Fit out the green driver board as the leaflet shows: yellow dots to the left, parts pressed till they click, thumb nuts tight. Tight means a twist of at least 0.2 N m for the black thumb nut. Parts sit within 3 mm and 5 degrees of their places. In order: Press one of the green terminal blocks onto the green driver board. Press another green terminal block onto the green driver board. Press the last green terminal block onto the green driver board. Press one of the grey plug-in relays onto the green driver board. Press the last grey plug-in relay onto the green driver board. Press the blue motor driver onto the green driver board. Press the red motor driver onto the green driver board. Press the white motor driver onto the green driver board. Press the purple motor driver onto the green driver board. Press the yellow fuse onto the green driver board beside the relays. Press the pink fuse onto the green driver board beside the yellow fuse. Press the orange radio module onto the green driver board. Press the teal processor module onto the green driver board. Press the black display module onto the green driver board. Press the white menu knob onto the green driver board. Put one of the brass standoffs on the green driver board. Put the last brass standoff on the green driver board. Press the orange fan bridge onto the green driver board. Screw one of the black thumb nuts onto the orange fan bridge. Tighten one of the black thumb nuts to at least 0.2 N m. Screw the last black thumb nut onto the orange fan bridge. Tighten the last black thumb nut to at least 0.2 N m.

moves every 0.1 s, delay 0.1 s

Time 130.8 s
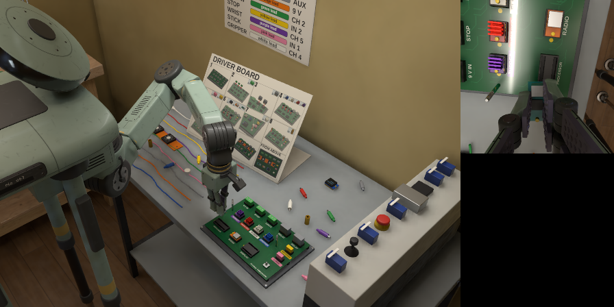C540 R496732465500600501429500430011e460679549

R506511487
R503509495
R501505498
R500502500
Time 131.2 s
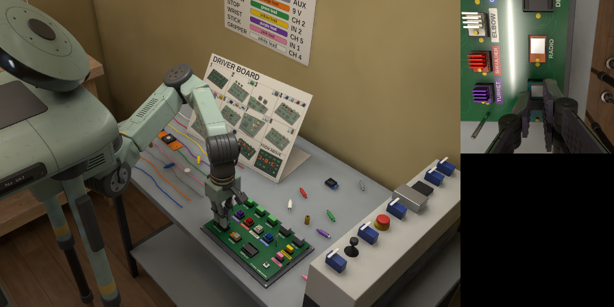C540 R498736459500600500425500434011e467680545

hold
hold
R499503502500501501500
R498507503
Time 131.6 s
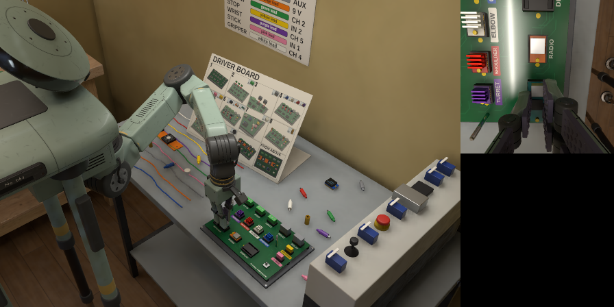C540 R497736459500600500425500434011e467680545

R498509504500501501500
R498508503
R499507502
R500509501
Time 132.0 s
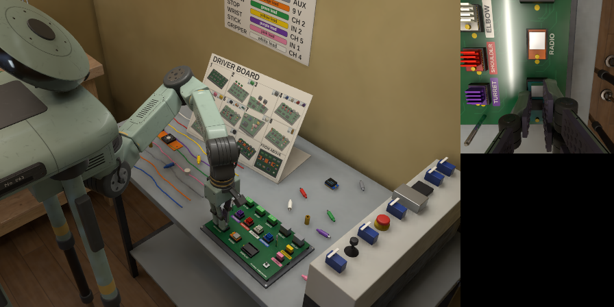C540 R497739461499600499424499435011e467682546

R500511500
R500513500
R500511501
R500512501
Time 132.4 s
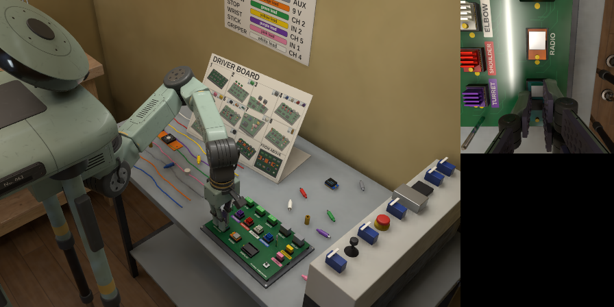C540 R497740461499600500424500435011e467682546

hold
hold
R500506501
R500500501
R500498501
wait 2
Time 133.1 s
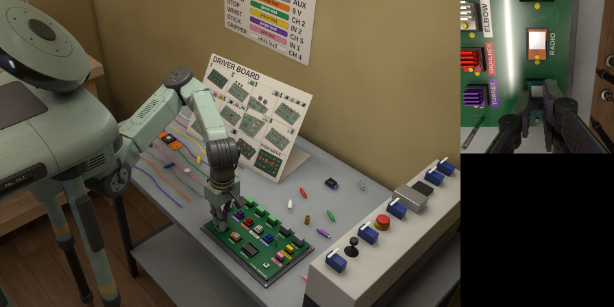C540 R497740461499600500424499435011e467682546

R500498500501500500510
hold
hold
hold
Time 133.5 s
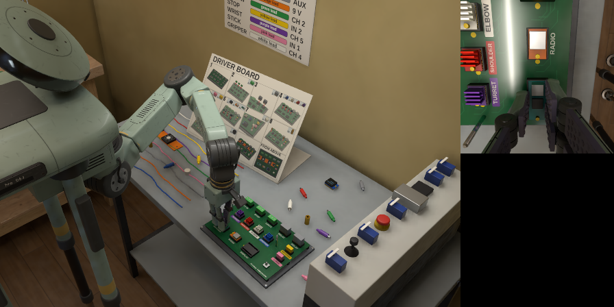C540 R497740461499600500424500435021e467682546

R500501500
hold
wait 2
R500490500500500500527
R503481502
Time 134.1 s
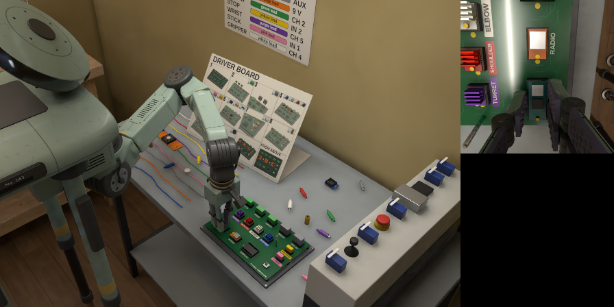C540 R497740461499600501424500435021e467681545

R517479510
R533483520
R546491528500501500500
R554498533
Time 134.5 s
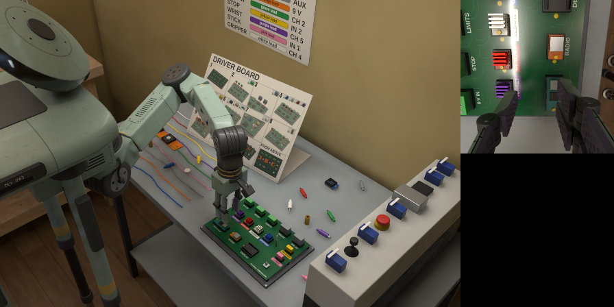C540 R504732465499600500424500435045e466680546

R556502534
R556502534500501499500e512512496
R556502534
R557502534
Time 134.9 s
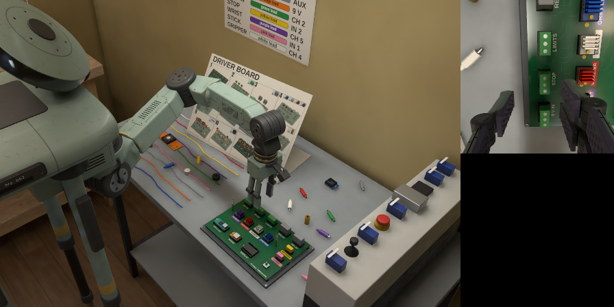C540 R528731478498600500423499436048e469684544

R557502535
R557502535501501498500
R557502534
R557502534
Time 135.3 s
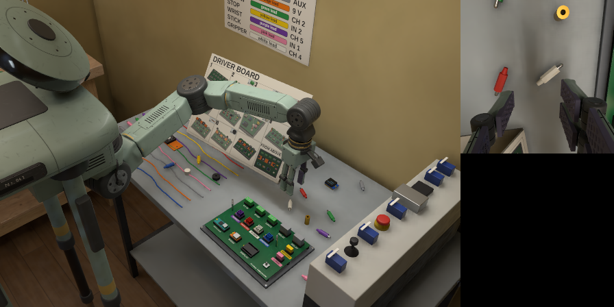C540 R553732491499600499423498437048e478687538

R555502533
R550502530501501498500
R538507523
R525513514
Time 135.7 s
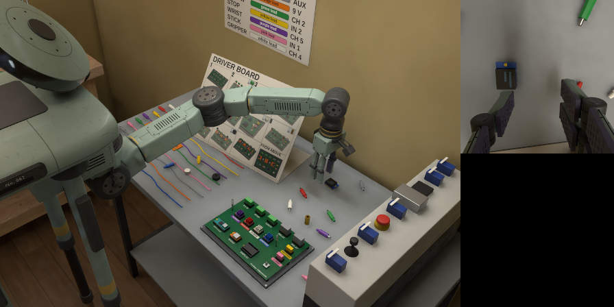C540 R576733504499600499422498437048e490688524

R512514507
R505511502
R502506501
hold
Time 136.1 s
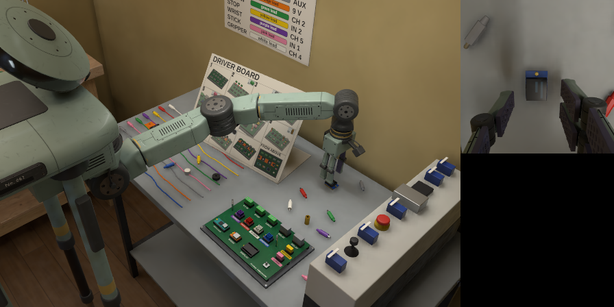C540 R583738508500600500422500438048e494691518

hold
hold
R500508500500501500489
R500515500
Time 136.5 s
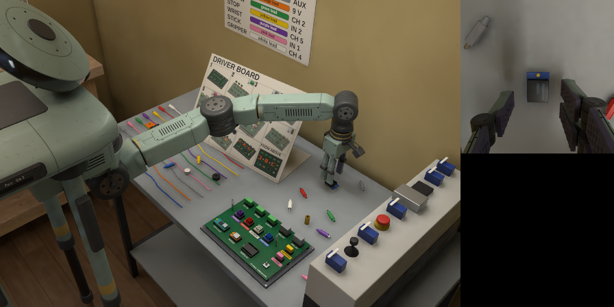C540 R583738508500600500422500438048e494691518

R500518500
R500515499
R500510499
hold
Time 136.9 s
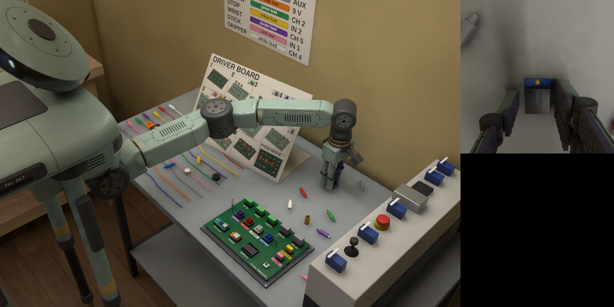C540 R583745508500600500421500438037e494695520

hold
R500499500500500500477
hold
hold
